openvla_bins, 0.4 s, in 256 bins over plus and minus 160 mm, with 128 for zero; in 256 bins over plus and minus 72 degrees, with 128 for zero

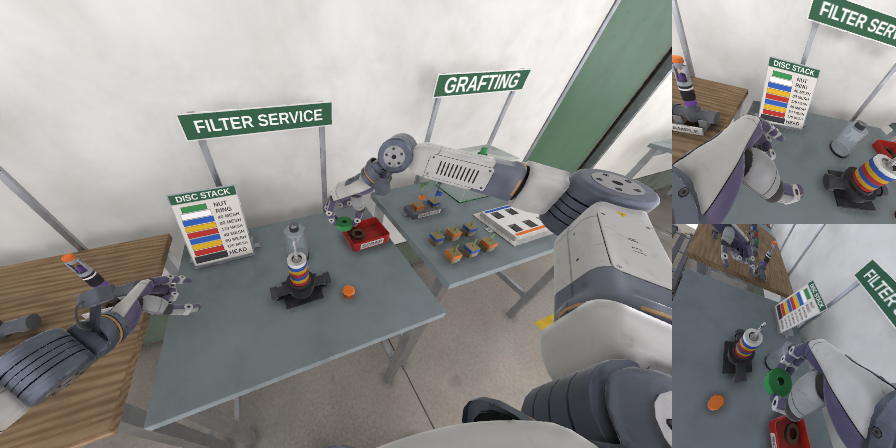R 24 -8 601, 0 76 66, -97 -17 19, 34, tips 15 23 124, 24 72 125, 6 71 125, -10 43 56, -22 42 51. L -338 160 518, 59 17 79, 63 51 -58, 49, tips 15 -3 124, 15 -90 126, 6 -43 74, -10 -40 66, -21 -39 60. Base. Camera 650, 0 -76 -65

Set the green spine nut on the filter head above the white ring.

59 146 114 128 108 110 51 128 128 128 128 128 128 128 128 128 128 128 128 128 128 128 128 128 128 128 128 128 129 128 128 128 128 128 128 128 128 128 128 128 128 128 128 128 128 128 128
